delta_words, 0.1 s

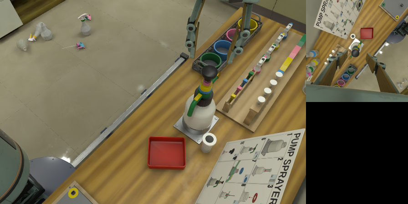R 140 443 451, 0 100 0, -98 0 21, 80. Base. Camera 1597, -2 83 56, 100 2 0

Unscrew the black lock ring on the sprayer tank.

R right 4 down 17 away 3 cw 10 close 6
